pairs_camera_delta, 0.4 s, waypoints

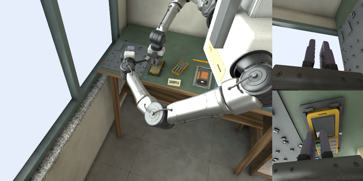R 120 -184 1365, -1 67 74, 95 25 -21, 14. L -27 -225 1204, 8 -74 67, -1 67 74, 14. Base. Camera 1787, 1 -67 -74

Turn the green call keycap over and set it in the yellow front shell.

R: position x=+0 y=+2 z=+3 rotation rx=+0.0 ry=+0.3 rz=+0.4 grip=-4 | L: position x=+1 y=+0 z=+0 rotation rx=-0.1 ry=+0.0 rz=+0.0 | base forward=+0 left=+0 turn_left=+0.0
